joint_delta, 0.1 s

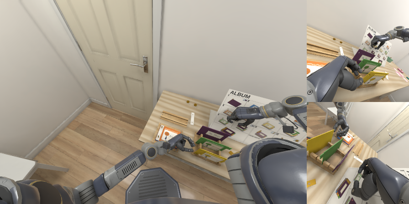R joints 101 79 -94 73 117 -82 -92, 324 -508 141, 0 -1 -100, 49 87 -1, 13, tips 17 27 107, 18 67 108, 6 43 74, -10 40 66, -21 39 60. L joints 45 9 -108 89 64 -22 19, 243 -237 89, -46 -82 -34, -87 49 -1, 12, tips 15 -33 124, 23 -60 125, 6 -60 126, -10 -40 66, -22 -39 60. Torso joints 619. Base. Camera 108 -12 675, 63 -8 -77, -13 -99 0

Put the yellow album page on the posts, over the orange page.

R500500500499500500500499t500500500i500500500m500500500r500500500l500500500 L498500501500499500502499i500500500m500501500r500500500l500500500 B500500500
